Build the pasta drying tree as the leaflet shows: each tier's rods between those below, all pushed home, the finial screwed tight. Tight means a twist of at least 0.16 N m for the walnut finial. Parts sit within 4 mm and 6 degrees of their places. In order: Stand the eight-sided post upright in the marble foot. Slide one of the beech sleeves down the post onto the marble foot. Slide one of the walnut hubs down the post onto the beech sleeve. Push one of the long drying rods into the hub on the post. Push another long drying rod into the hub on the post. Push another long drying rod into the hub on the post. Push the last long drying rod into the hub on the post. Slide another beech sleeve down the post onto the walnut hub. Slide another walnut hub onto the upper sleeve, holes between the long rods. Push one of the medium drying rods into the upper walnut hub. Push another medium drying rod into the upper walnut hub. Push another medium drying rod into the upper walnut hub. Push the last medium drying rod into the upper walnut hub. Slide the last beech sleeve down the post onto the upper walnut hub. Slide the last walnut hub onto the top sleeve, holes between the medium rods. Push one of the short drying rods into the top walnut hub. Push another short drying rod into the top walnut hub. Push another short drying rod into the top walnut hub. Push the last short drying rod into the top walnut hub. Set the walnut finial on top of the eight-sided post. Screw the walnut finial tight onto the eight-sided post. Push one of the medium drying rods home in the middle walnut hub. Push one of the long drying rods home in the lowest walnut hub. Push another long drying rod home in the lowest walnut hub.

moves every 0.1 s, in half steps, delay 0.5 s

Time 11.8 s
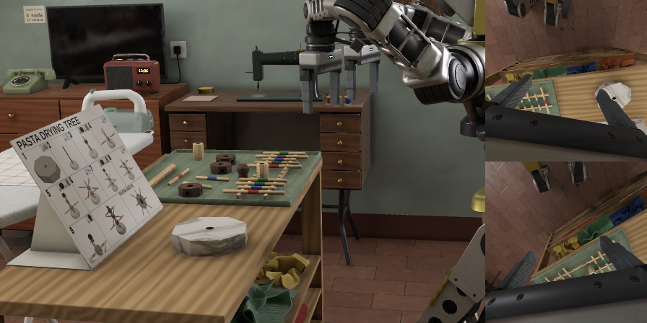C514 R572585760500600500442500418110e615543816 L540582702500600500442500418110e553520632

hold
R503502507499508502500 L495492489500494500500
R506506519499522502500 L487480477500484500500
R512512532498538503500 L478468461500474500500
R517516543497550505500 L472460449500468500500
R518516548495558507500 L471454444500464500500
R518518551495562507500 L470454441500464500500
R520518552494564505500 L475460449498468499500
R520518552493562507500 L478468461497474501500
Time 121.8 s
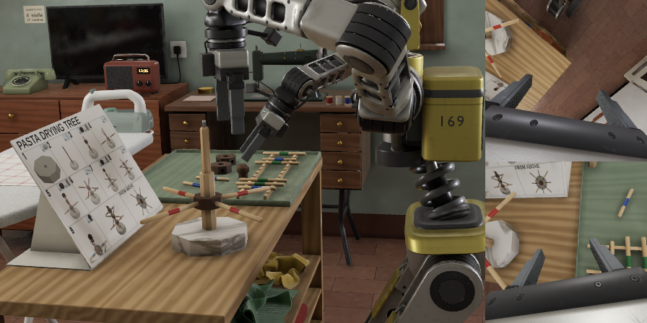C514 R494615734437578496496502600077e580563783 L490566584500600500521500402110e543528537

R479518619500494510500
R475518618502494508500
R473518617502494508500
R472518614502496508500
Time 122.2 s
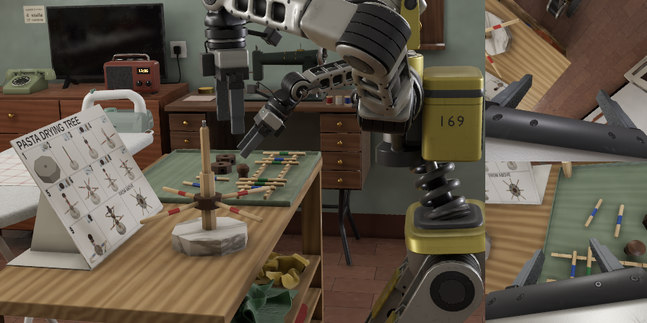C514 R492619760433574493492502600077e597564782 L490566584500600500521500402110e543528537

R474518613502496508500
R475518607501496506500
R478512585501496506500e440508503
R485508558501498506500e454506500
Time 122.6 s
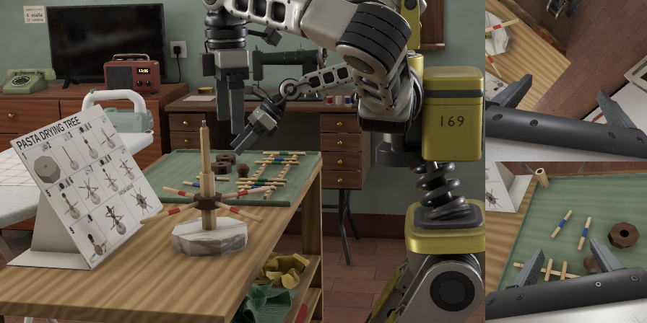C514 R488623786429570490488502599077e596565782 L490566584500600500521500402110e543527537

R491502530
hold
hold
hold
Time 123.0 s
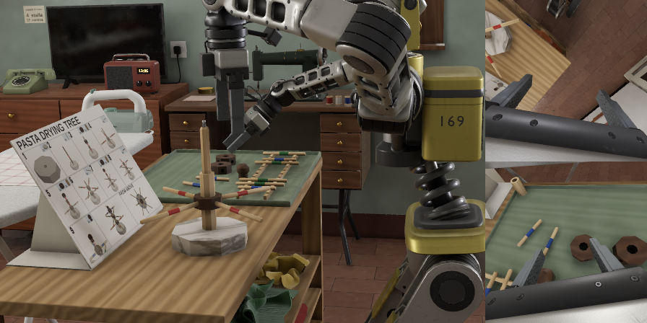C514 R482627809426566488485501599077e585566783 L490566584500600500521500402110e543527537

R491524499
R481546499
R478558500
R481556499502500501500
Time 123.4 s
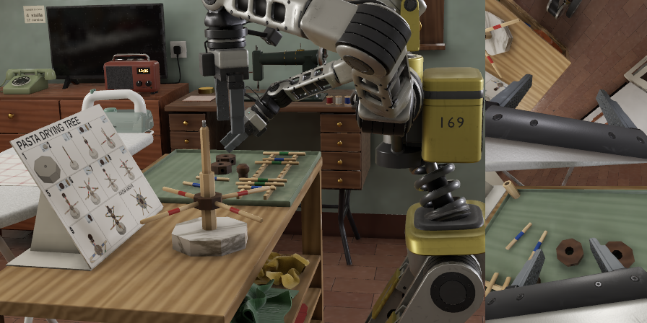C514 R481627814425564487484500599077e578567783 L490566584500600500521500402110e543528537

R487548498
R491534499
R497518501500500500500
hold
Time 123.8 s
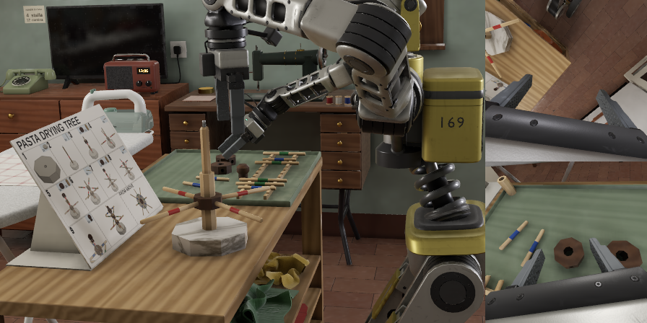C514 R478634814425565488484500599077e575569783 L490566584500600500521500402110e543528537

hold
R500500500500500500460
R500500500500500500460
R500500500500500500460
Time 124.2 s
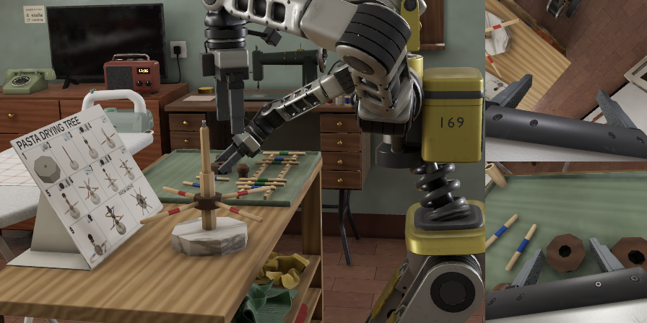C514 R476643814424564488484500599077e569575781 L490566584500600500521500402110e543528537

R500500500500500500490
R500500500500500500490
R500500500500500500490
hold
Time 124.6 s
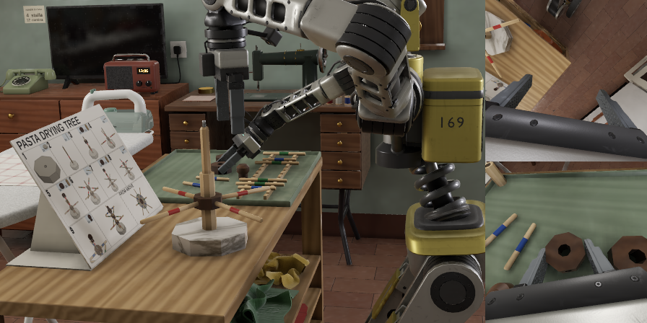C514 R476643814424564488484500599057e568575781 L490566584500600500521500402110e543528537

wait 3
R499472497
R500444490501496498500
R502432465503490495500
R501434435503482492500
R498440407505474489500
R499446388506468487500
R500448379506466487500e512472501 Le501500498
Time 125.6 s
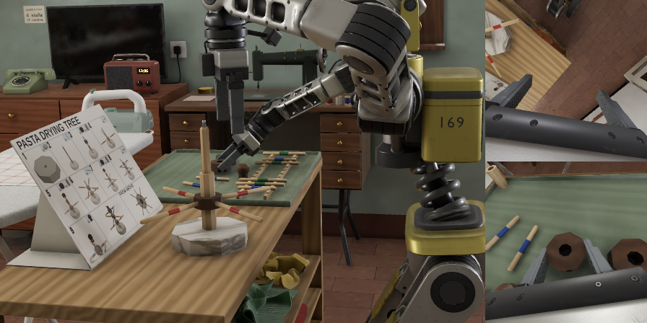C514 R475639814424564488484500599058e569574782 L490566584500600500521500402110e543528537

R500448379505464489500e503474499
R500448379504464491500e494478498
R502450377501464491500
R502448377500462493500
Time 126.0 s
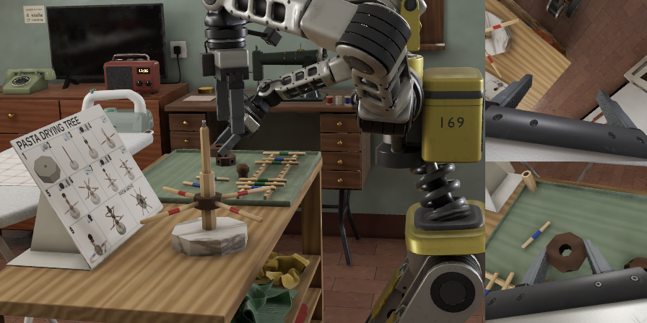C514 R476626798431570479469497595058e576566783 L490566584500600500521500402110e543528537

R500446379499462494500
R500446379498462496500
R500446379497464498500
R500446379494464498500e449470487
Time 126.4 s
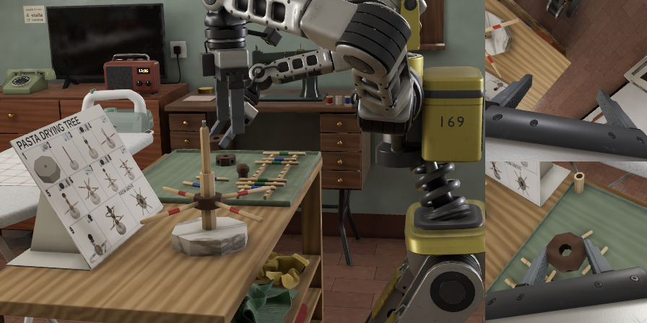C514 R476615772444576466446497584058e578561783 L490566584500600500521500402110e543528537

R500446379494462498500
R500444379493462500500
R502444380491464503500
R501444382488466504500
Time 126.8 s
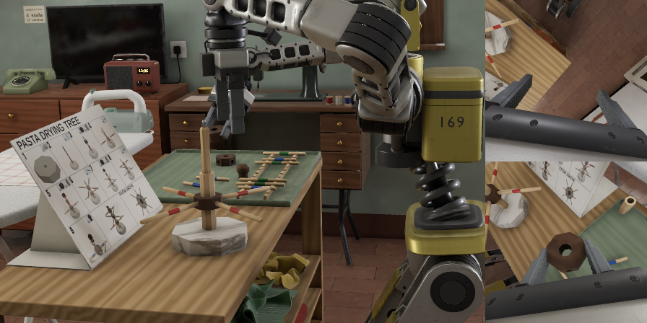C514 R476602743460577451423500563058e569556782 L490566584500600500521500402110e543528537

R501446382488466504500e438476467
R500446384487466505500
R501448392485470507500
R503460415488476507500
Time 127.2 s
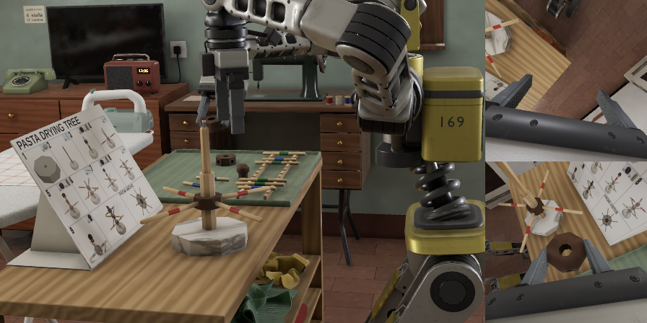C514 R476592720474575440410503543058e560551779 L490566584500600500521500402110e543528537

R500472440492484504500
R500484468494492501500
R500494490497498501500
hold
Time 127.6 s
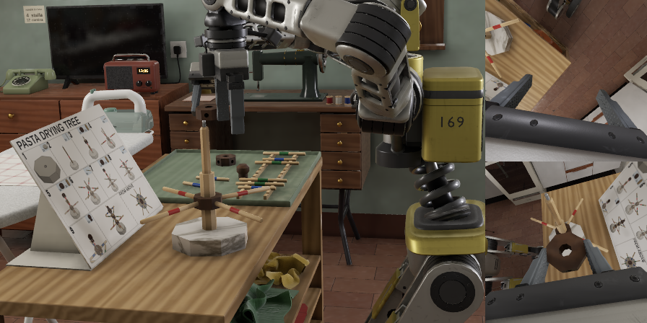C514 R477580695488569428402502518058e547547772 L490566584500600500521500402110e543528537

hold
R496500478
R494500452
R494500435
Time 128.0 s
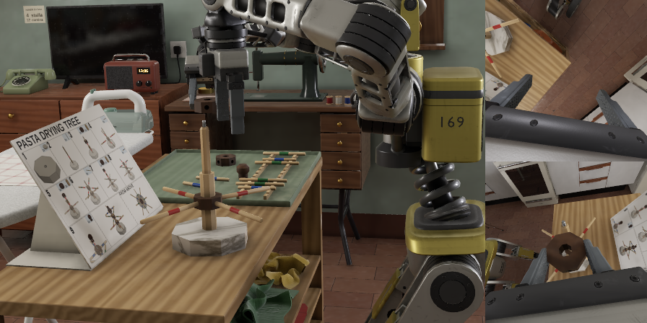C514 R477575684494565424400500508058e539546767 L490566584500600500521500402110e543528537

R495500433e469484467
R495504441e473486469
R496510453e478494475
R498520472e486506488
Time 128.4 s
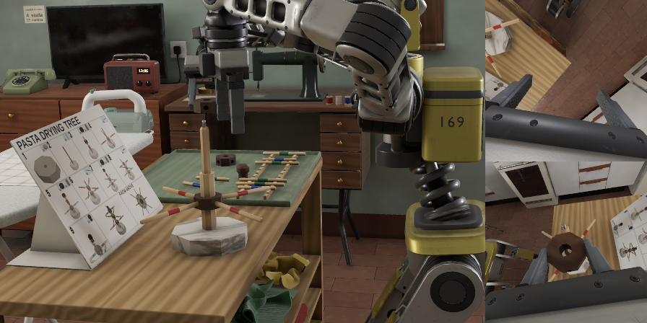C514 R476575681494564424400500508058e538546766 L490566585500600500521500402110e543528537

R500528490e492512497
R500528500e498512503
R500524500e499508502
R500514500
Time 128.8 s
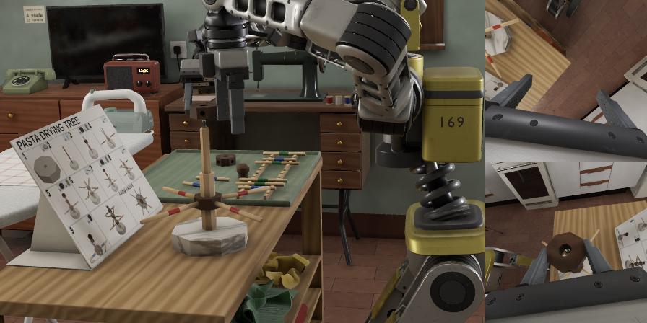C514 R475575668494565424400500508058e532543760 L490566584500600500521500402110e543528537

hold
hold
R500520500
R500544500
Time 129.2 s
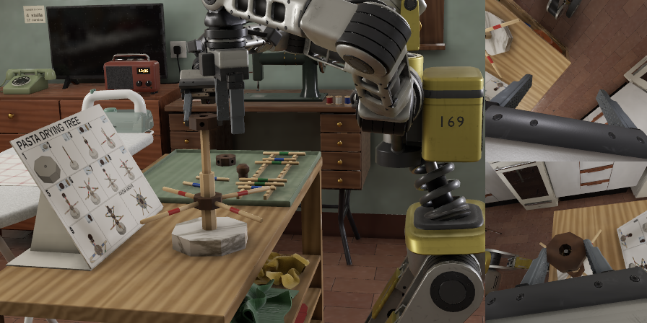C514 R475581666494564424400500509058e530545758 L490566584500600500521500402110e543528537

R502564501
R500568500
R500570500
R500564500
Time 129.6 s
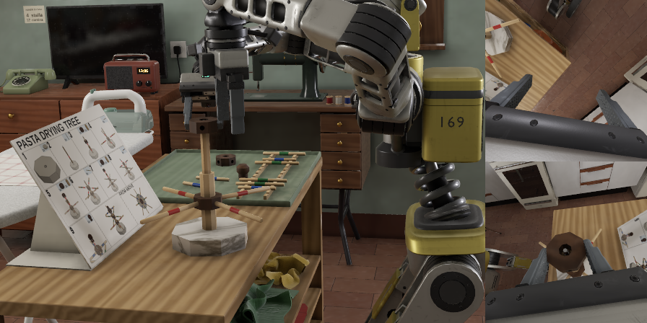C514 R475583665493565424400500508058e529546758 L490566584500600500521500402110e543528537

R502548501
R502530501
R500514500
hold
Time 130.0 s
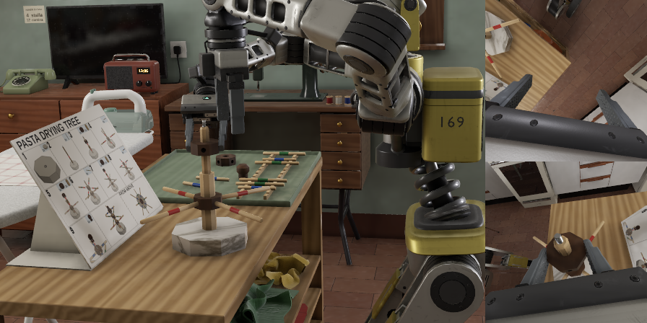C514 R475596665494564424400500508058e529551759 L490566584500600500521500402110e543528537

hold
R500502500500500500514
hold
hold
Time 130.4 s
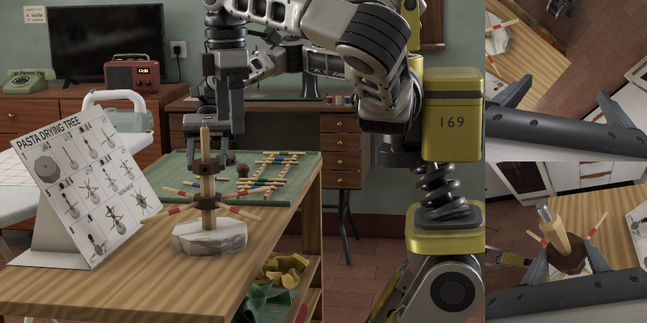C514 R475605665493564424400500509058e528557759 L490566584500600500521500402110e543528537

hold
R501496503
R501486516
R502476528
R502468536e522482520
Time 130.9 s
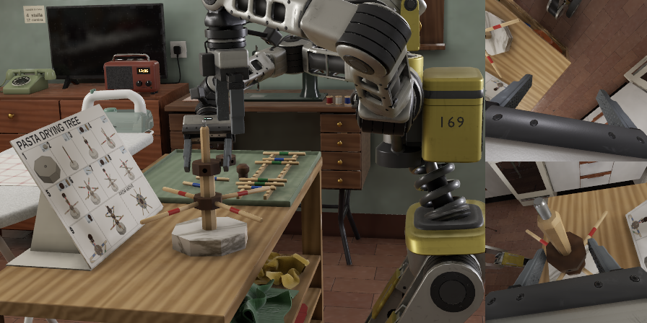C514 R475605666493564424400500509072e528557759 L490566584500600500521500402110e543528537

R502470536
R501480523
hold
hold
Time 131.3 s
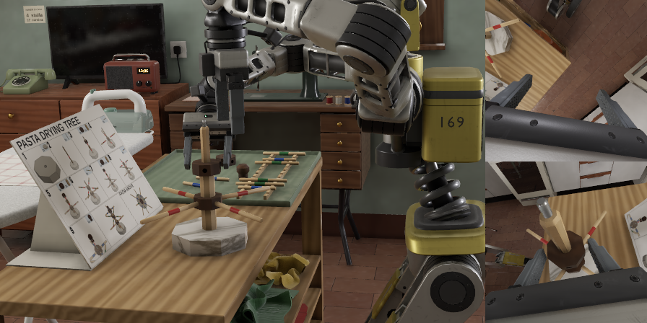C514 R475603668493564424400500509072e528557760 L490566584500600500521500402110e543528537

hold
R508510527508490506500
R518522558516478511500
R528530590522468517500
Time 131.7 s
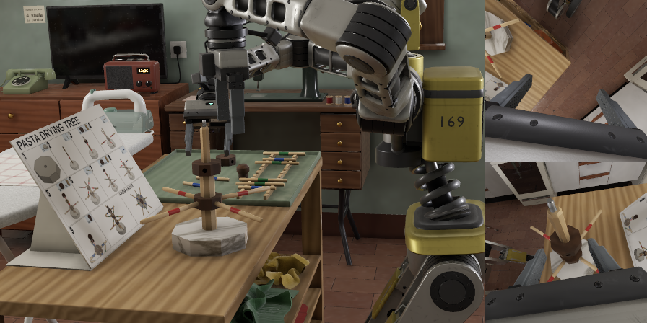C514 R476598674493564424400500509072e533554764 L490566584500600500521500402110e543528537

R535538609527460521500
R538542621528454519500e538502529
R541542625528450516500e535500524
R539542626527446514500e534502521
R539544626526446511460e529506518
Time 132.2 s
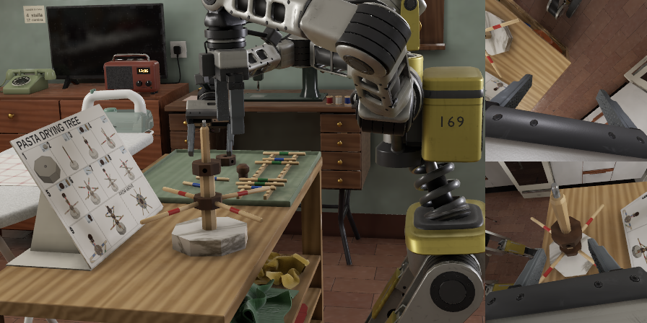C514 R478601682497570428400494498072e537555767 L490566584500600500521500402110e543528537

R539540626525444510460e526506515
R541540628522444507471e529502515
R541542628519442504500
R539540626517442500500
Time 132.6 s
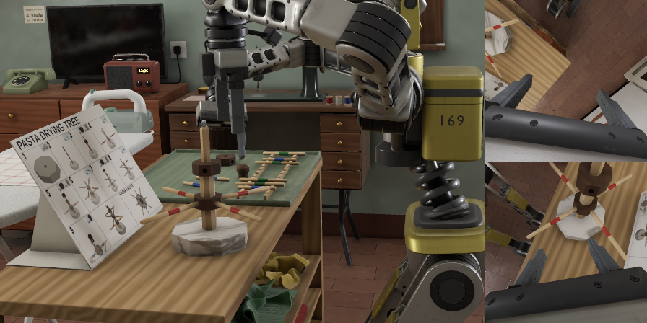C514 R485608704507581442407484467072e543556772 L490566584500600500521500402110e542527537

R537538623517442497500
R537534615515446493500
R530528594512456493500
R520520567508470496500
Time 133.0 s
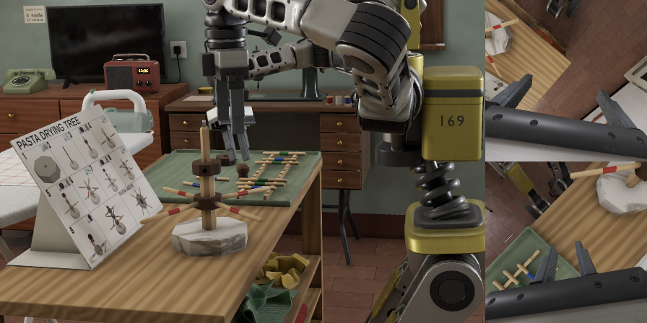C514 R495618734521591465433487427029e552557777 L490566584500600500521500402110e543528537

R510510536505484496500
R504504512
hold
R500500500500500500500
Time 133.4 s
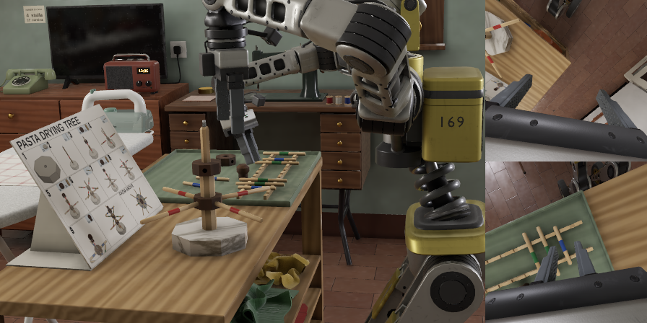C514 R503626759534593485467497406029e554560778 L490566584500600500521500402110e543528537

hold
hold
R505524496
R511548495e500508500
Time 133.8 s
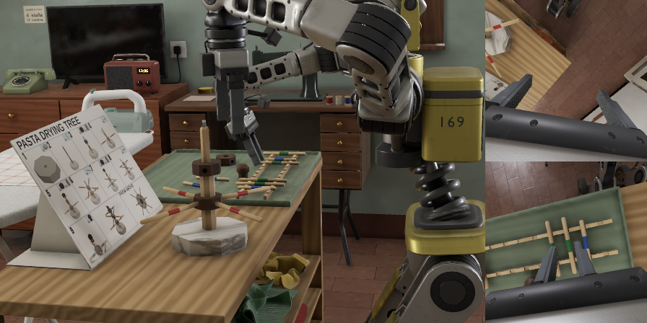C514 R505628766537593491477500403029e555560778 L490566584500600500521500402110e543528537

R512560496
R509556497
R507546497
R504534498
R501518498
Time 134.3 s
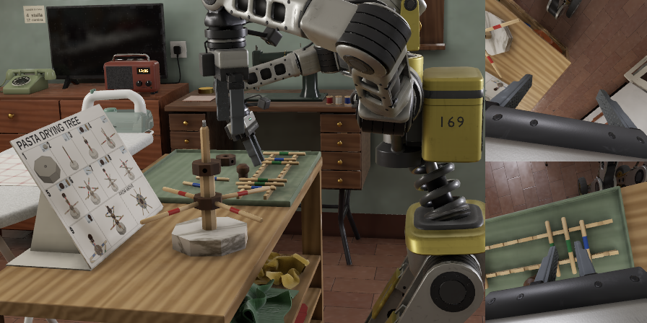C514 R505629766537593491477500403029e555561778 L490566584500600500521500402110e543528537

hold
hold
R500500500500500500471
hold
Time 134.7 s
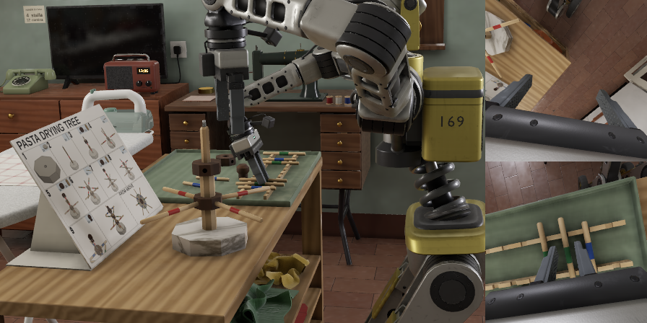C514 R507641765537593491477500403029e554564778 L490566584500600500521500402110e543528537

hold
hold
hold
hold
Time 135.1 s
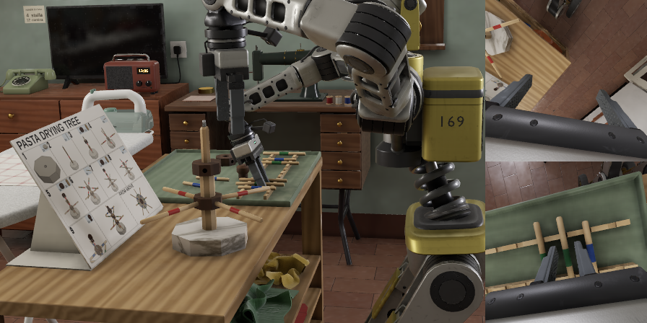C514 R508644765537593491477500403028e553565778 L490566584500600500521500402110e543528537

R498474499
R497450493500504500500
R491436474502514501500
R482438452504526501500
R470444426506538499500
R462450406507550497500e464478482
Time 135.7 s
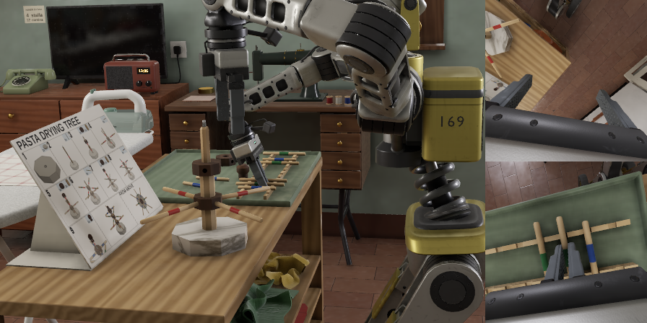C514 R507642765537593491477500403009e554564778 L490566584500600500521500402110e543528537

R459454397507556497500e457476478
R459454394505556496500e456478475
R459454394503556495500e456478472
R459454394505556493500e454480468
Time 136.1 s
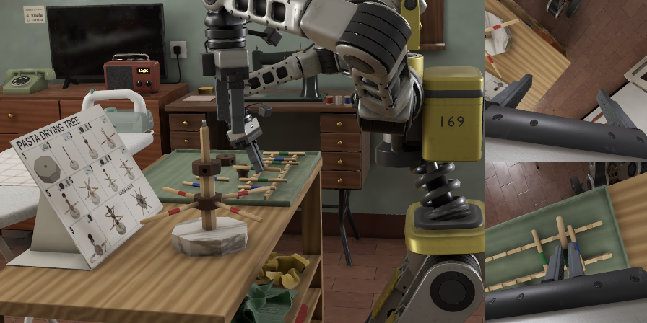C514 R504629755534593488460503408009e553560777 L490566584500600500521500402110e543527537

R460454395503556492500e456476465
R459454397503556492500
R459454397502558489500
R457454396501556488500
